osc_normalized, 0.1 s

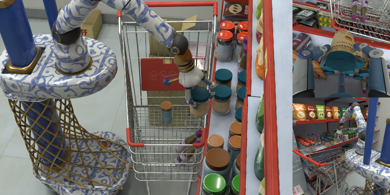R 607 -154 485, 34 -5 -94, 32 94 7, 63, tips 0 -38 146, 37 21 147, -32 20 145. Base. Camera 669 -1261 1593, -17 69 -70, 98 19 -5

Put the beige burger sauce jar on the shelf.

[0.082, -0.039, -0.005, 0.007, -0.002, 0.092, 0.32, 0.000, 0.000, 0.000, 0.000, 0.000, 0.000, -0.005, 0.003, 0.006, 0.000, 0.000, 0.000]
